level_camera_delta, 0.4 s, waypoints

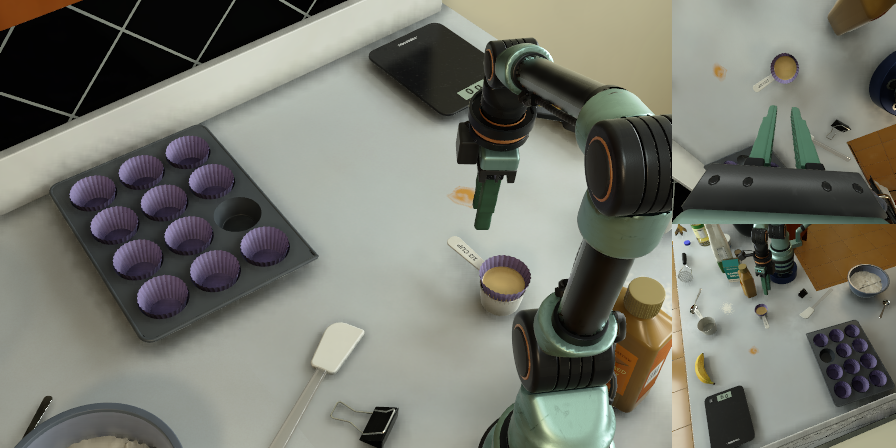R 160 751 714, -1 100 10, -3 10 -99, 20. Camera 948, -1 73 68, 100 2 0

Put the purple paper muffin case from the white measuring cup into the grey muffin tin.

R557582490506444490500
